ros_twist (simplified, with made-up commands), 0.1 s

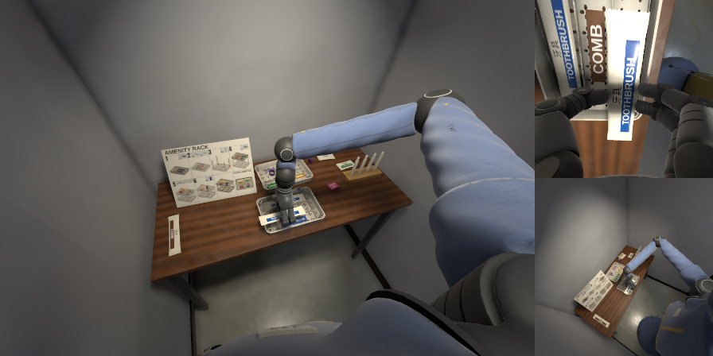R 603 -228 74, -5 1 -100, -100 -3 5, 39, tips 0 -34 159, 15 28 160, -15 28 160. Base. Head -15 47. Camera 133 -29 867, 66 -18 -73, -27 -96 0

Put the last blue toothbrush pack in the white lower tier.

twist: {linear: {x: -0.023, y: -0.165, z: -0.034}, angular: {x: -0.03, y: 0.72, z: 0.03}}
gripper: {position: 0.024}
thumb: {thumb_x: 0.000, thumb_y: 0.000, thumb_z: 0.000}
index: {index_x: 0.000, index_y: 0.000, index_z: 0.000}
middle: {middle_x: 0.000, middle_y: 0.000, middle_z: 0.000}
cmd_vel: {linear: {x: 0.000, y: 0.000}, angular: {z: 0.00}}
head: {pan: 0.00, tilt: 0.00}
